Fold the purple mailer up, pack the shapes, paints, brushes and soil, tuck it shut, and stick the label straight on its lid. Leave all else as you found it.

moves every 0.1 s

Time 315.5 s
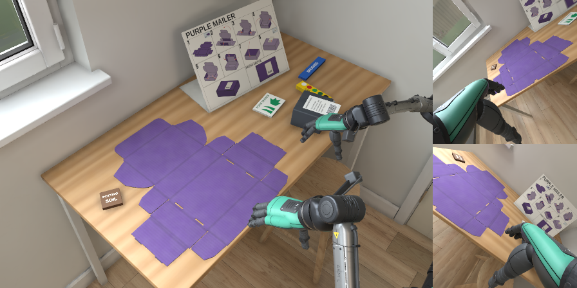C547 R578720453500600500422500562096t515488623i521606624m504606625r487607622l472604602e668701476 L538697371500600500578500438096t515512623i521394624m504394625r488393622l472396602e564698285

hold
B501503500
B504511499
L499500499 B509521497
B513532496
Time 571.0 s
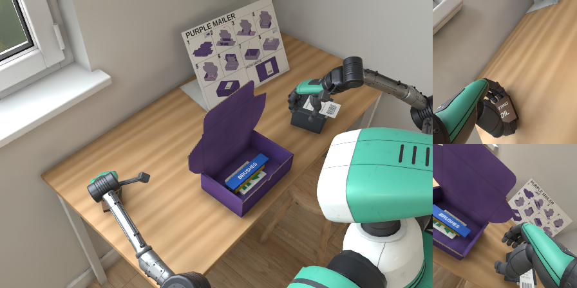C547 R565706475500600500424500565044t515518624i521576625m504577625r488577621l473579609e658699469 L427751429499600501533501406057t515491624i521419625m504419625r488419621l473418611e485716340

Lt500496500i500501500m500501500r499500500l499499498
Lt501488500i500504500m500501500r500501500l499504498
Lt501481499i500509499m500503499
Lt501480498m500504499r501502500
Lt501481498i500510499m500506499r500503500l500501500
Lt501481498l500501500
hold
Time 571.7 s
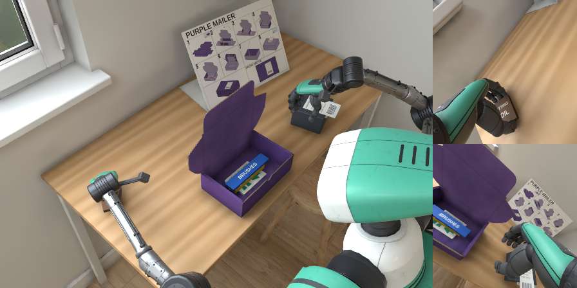C547 R565706475500600500424500565044t515518624i521576625m504577625r488577621l473579609e658699469 L427751429499600501533501406055t515489624i521419625m504419625r487419622l472422609e485716340

hold
L500486500
L500470500
L501457500
L503454499
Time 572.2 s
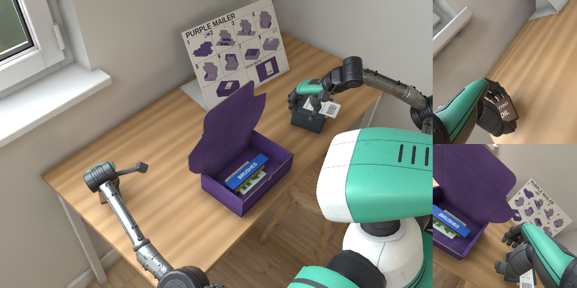C547 R565706475500600500424500565044t515518624i521576625m504577625r488577621l473579609e658699469 L427738429499600502533502406055t515489624i521419625m504419625r487419622l472423609e484711341

L508456496500502500500
L516463492500505500500
L529477487500508500500
L541489482500510500500e494511467
L548496478500511500500
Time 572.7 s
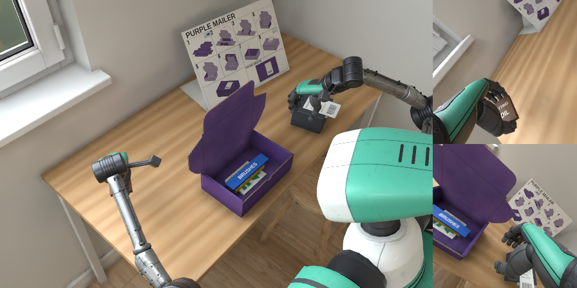C547 R565706475500600500424500565044t515518624i521576625m504577625r488577621l473579609e658699469 L439724424499600502524502403055t515489624i521419625m504419625r487419622l472423609e482710333

L551498477499512499500
L552500478499513499500
L551500478499513499500t499481498
L551500477499513499500
L552500477499513498500
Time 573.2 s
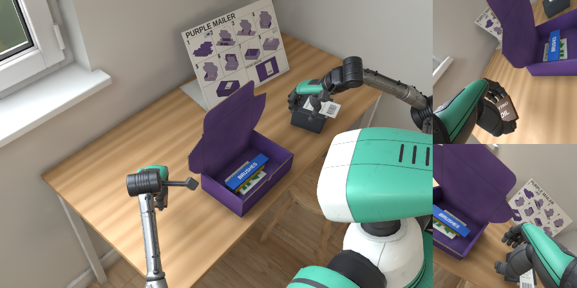C547 R565706475500600500424500565044t515518624i521576625m504577625r488577621l473579609e658699469 L468723411499600502499502400055t515489624i521419625m504419625r487419622l472423609e482716316

L552500478499513498500e503503475
L551500479500513499500
L550500482500513499500
L548500488499513499500
L544500502499512499500
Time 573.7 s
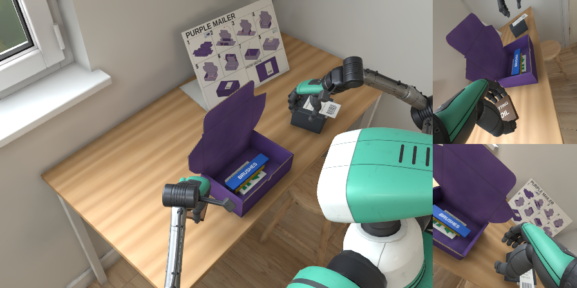C547 R565706475500600500424500565044t515518624i521576625m504577625r488577621l473579609e658699469 L493723402499600502477502403055t515489624i521419625m504419625r487419622l472423609e484718305

L539500517499512499500
L534500531500513499500
L530500541500513499500
L529499545500512499500
L529499546500512499500
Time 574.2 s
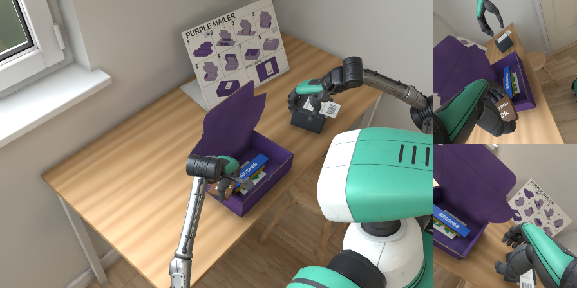C547 R565706475500600500424500565044t515518624i521576625m504577625r488577621l473579609e658699469 L511723421501600501455501411055t515489624i521419625m504419625r487419622l472423609e483719327

L529499547501512500500e508494550
L528500547501512500500e511492548
L528500546501512500500
L526502544501511500500
L520512536502509500500
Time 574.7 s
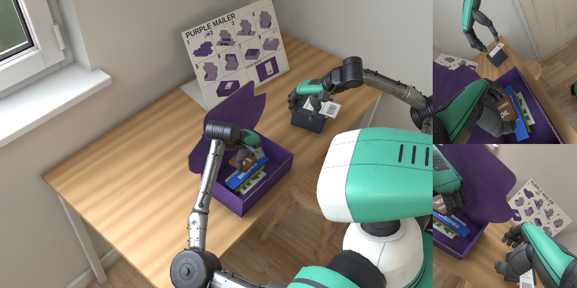C547 R565706475500600500424500565044t515518624i521576625m504577625r488577621l473579609e658699469 L526724445501600501437501423055t515489624i521419625m504419625r487419622l472423609e490715353

L512524525502506500500
L504531513
L499530505
L498525500
L499519499500500500500
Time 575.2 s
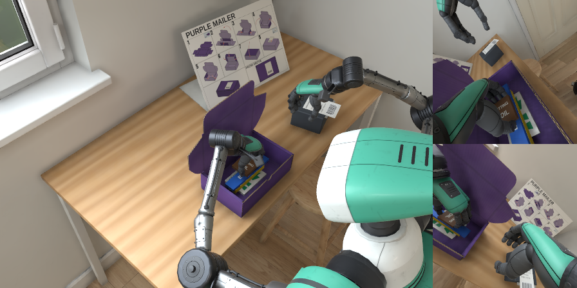C547 R565706475500600500424500565044t515518624i521576625m504577625r488577621l473579609e658699469 L527738450501600502434502425055t515489624i521419625m504419625r487419622l472423609e494722356

L500510500
hold
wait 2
Lt500490500i500505500m500503500r500501500
L501498499t499500500i500501500m500501500r500501500
L502483498500501499500t500501500i500499500m500499500r500499500l500499500
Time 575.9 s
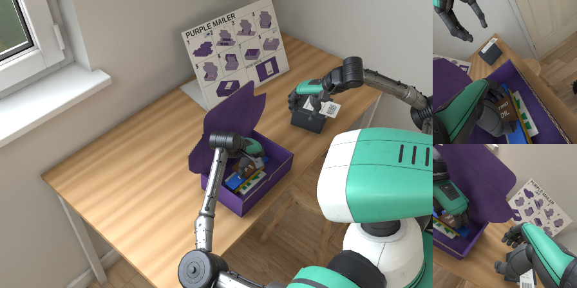C547 R565706475500600500424500565044t515518624i521576625m504577625r488577621l473579609e658699469 L528739450501600501434501425057t514491625i521419625m504419626r487419622l472423609e494723356

L503466497t501495500i500502500m500501500r500501500l500498500
L506457493501499500500t502483498i500507499m500504499l501500500e496478504
L507459489500496500500t502472496i499513499m500507499r500503500l500501500
L504468485500490500500t502465492i499518497m500510497r501505499
L500479483499485500500t501470494i499517498m500509498
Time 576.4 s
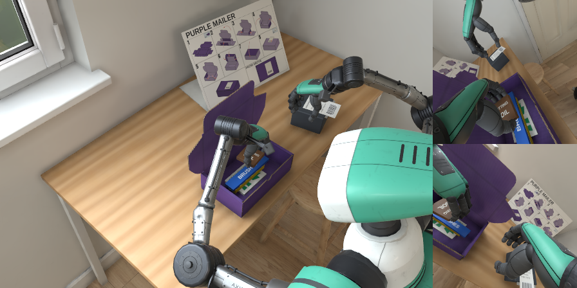C547 R565706475500600500424500565044t515518624i521576625m504577625r488577621l473579609e658699469 L530721445501600502439502421054t516487624i521418625m504419625r487419622l472423609e492714356

L497484482499483500500t501474495i500516498
L496485481499482500500t500478497i500513499m501508499r500503500
L497485481500482500500t499482497i500510499m501506499
L497485482500482501500t499485498i500509499m501505499r500502500
L497485482499482501500t498488498i500507499m500504499
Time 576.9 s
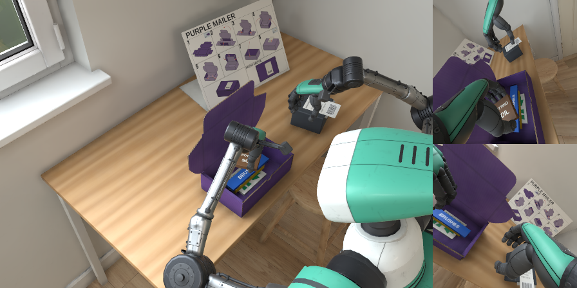C547 R565706475500600500424500565044t515518624i521576625m504577625r488577621l473579609e658699469 L528712435500600502471502404055t515488624i521419625m504419625r487419622l472423609e487711349

L497486481499482500500t499488499
L497486481499482500500
L497486483499483500500t500485499i500508500m500505500
L498490490499489500500t500482498i500509499m500505499
L499497496t500480498m500506499
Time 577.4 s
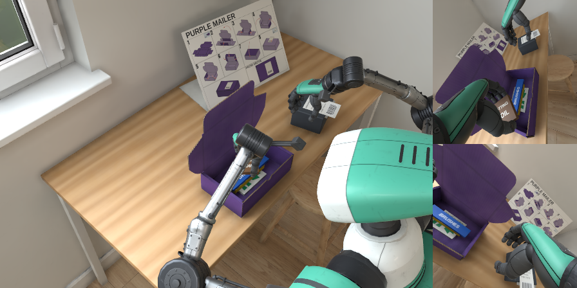C547 R565706475500600500424500565044t515518624i521576625m504577625r488577621l473579609e658699469 L526706427500600501497501400055t515489624i521419625m504419625r487419622l472423609e485706344

Lt500481498i500510499
L500500500i500509499
L501500501500502500500
L503505507500508500500t500483498m500505499
L504511514500514500500
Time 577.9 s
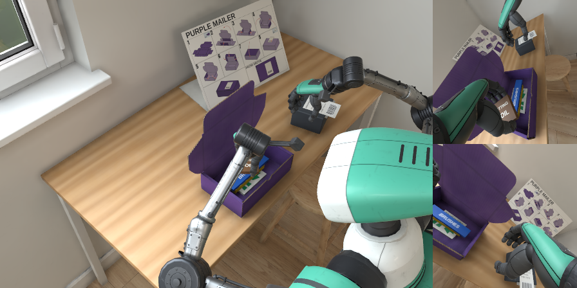C547 R565706475500600500424500565044t515518624i521576625m504577625r488577621l473579609e658699469 L527708429500600500490500401055t515489624i521419625m504419625r487419622l472423609e485707345

L504514518501517500500
L504514518501518500500
L505514517501518500500
L505514517501518500500e505506510
L504514518501518499500
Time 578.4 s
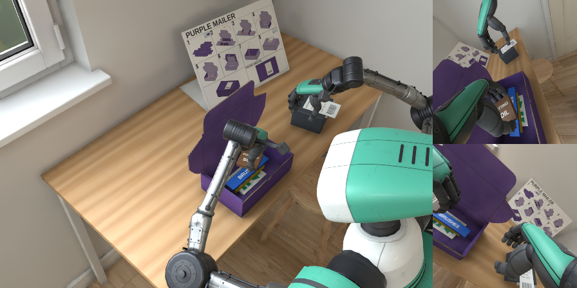C547 R565706475500600500424500565044t515518624i521576625m504577625r488577621l473579609e658699469 L529716439500600501458501409055t515489624i521419625m504419625r487419622l472423609e488711350

L504514518501518499500
L504515517501517500500
L503518516501516500500
L501525513500512500500
L498532510500507500500
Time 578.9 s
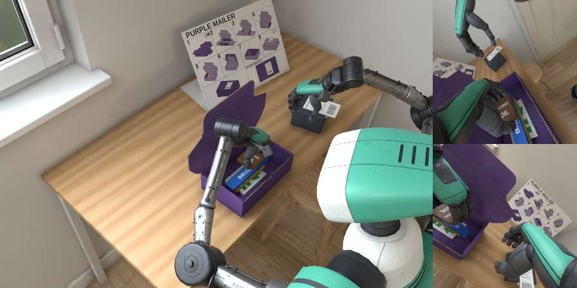C547 R565706475500600500424500565044t515518624i521576625m504577625r488577621l473579609e658699469 L531727447501600501435502424055t515489624i521419625m504419625r487419622l472423609e492716357

L497533506
L497529503
L499523500
L500518499
L500510500
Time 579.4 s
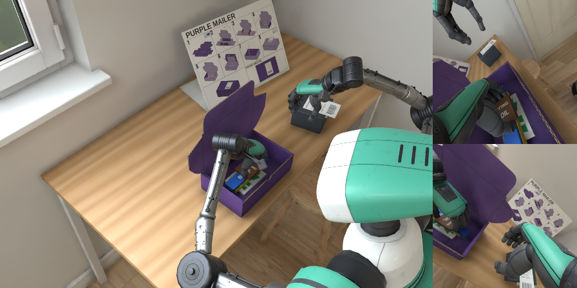C547 R565706475500600500424500565044t515518624i521576625m504577625r488577621l473579609e658699469 L530740448501600501434502425055t515489624i521419625m504419625r487419622l472423609e494723355

hold
hold
hold
L500500500
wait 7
Lt500488499i500506500m501503500r500502500
Lt500497500i500502500m500501500r500501500
Lt500501500i500499500m500499500r500499500l500499500
L500500500t500501500i500499500m500499500r500498500l500498500
Lt500501500i500498500m500498500r500497500l500497500
Lt500502500i500498500m500497500r500497500l500497500
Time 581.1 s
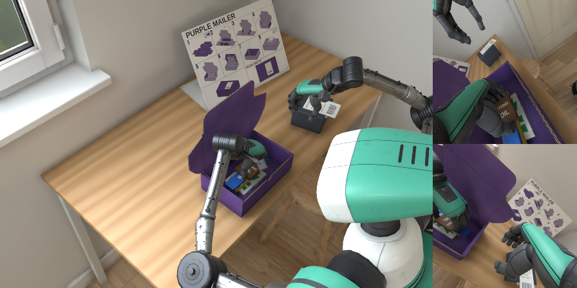C547 R565706475500600500424500565044t515518624i521576625m504577625r488577621l473579609e658699469 L530740448501600501434502425059t515491624i521417625m504417626r487417622l472421609e494723355

Lt500506500i500494500m500494500r500493500l500492500
Lt500511500i500490500m500490500r500490500l500485498
Lt500511500
hold
L500495499t500501500
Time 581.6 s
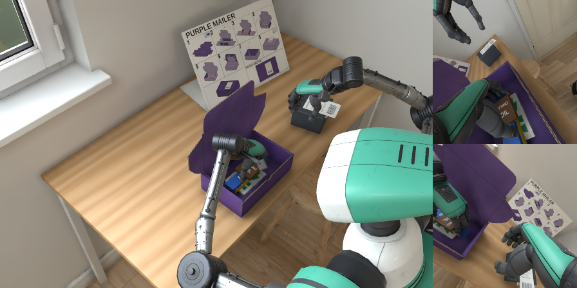C547 R565706475500600500424500565044t515518624i521576625m504577625r488577621l473579609e658699469 L530740448501600501434502425080t515502624i521407625m504407626r487407622l472405607e494723355

L501480499t500497500
L502465498
L505459495500498500500
L505461490500495500500
L502469486500490500500
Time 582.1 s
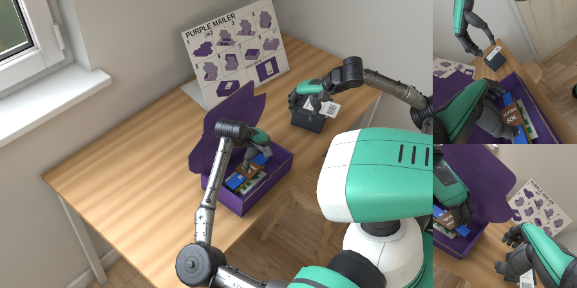C547 R565706475500600500424500565044t515518624i521576625m504577625r488577621l473579609e658699469 L531726447501600501435502424078t515500624i521407625m504407626r487407622l472405607e493716357

L498479483500485500500
L496485482499483500500
L496485482499482500500
L496485482499482500500
L496485482500482500500
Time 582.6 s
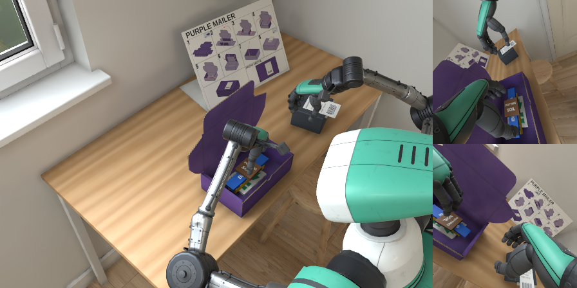C547 R565706475500600500424500565044t515518624i521576625m504577625r488577621l473579609e658699469 L529714437501600501463502407078t515500624i521407625m504407626r487407622l472405607e488712350

L496486482499482501500
L496486482499482501500e493486489
L496485483499482500500
L496487484499484500500
L498492490500490500500
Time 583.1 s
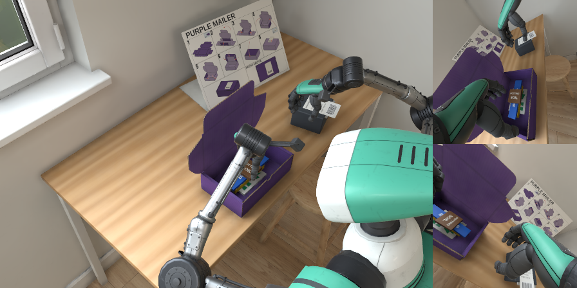C547 R565706475500600500424500565044t515518624i521576625m504577625r488577621l473579609e658699469 L527707428500600501495501400078t515500624i521407625m504407626r487407622l472405607e485706345

L500497497
hold
hold
B499499500
B492495498
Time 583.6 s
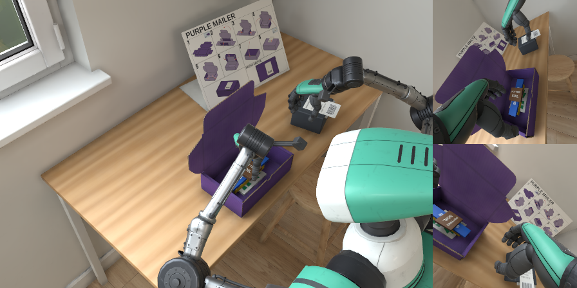C547 R565706475500600500424500565044t515518624i521576625m504577625r488577621l473579609e658699469 L527706427500600501498501400078t515500624i521407625m504407626r487407622l472405607e485706345

B481487495
L504498499 B471479491
B465475490
B464475490
B469479491
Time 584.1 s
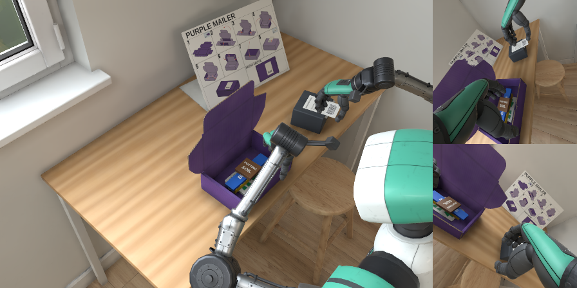C547 R588706474499600500426500567044t515518624i521576625m504577625r488577621l473579609e680699466 L548706428500600501495501400078t515500624i521407625m504407626r487407622l472405607e503706346

B479485494
B491492497
B496490496
B495480492
B491468487
